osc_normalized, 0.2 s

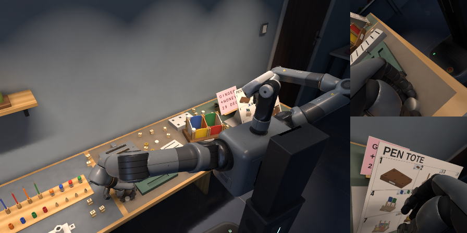R 418 -400 242, -1 0 -100, 82 -57 -1, 15, tips 17 31 124, 25 63 125, 6 62 125, -13 41 66. L 304 475 16, 0 0 -100, 0 100 0, 19, tips 17 -25 124, 25 -61 125, 6 -61 125, -13 -40 67. Base. Camera -445 654 1012, 71 -41 -57, -48 -88 2

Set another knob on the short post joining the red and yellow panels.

[0.000, 0.000, 0.000, 0.000, 0.000, 0.000, 0.68, 0.000, 0.000, 0.000, 0.000, 0.000, 0.000, 0.000, 0.000, 0.000, 0.000, 0.000, 0.000, 0.000, -0.002, 0.003, 0.000, 0.000, 0.000, 0.96, 0.009, -0.115, -0.035, -0.004, 0.029, -0.017, 0.000, 0.050, -0.023, 0.001, 0.000, -0.019, 0.000, 0.000, 0.000]
